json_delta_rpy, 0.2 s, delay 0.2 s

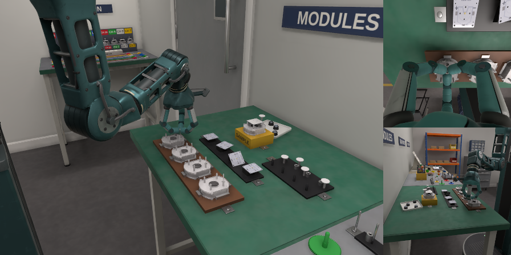R 381 147 44, 0 0 -100, -65 -76 0, 4, tips 0 -10 136, 9 5 136, -9 5 136. Base. Camera -45 -535 429, 52 75 -42, 82 -58 -2

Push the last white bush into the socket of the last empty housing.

{"arm": {"position": {"x": 0.0, "y": 0.0, "z": -1.0}, "grip": 0.00}}
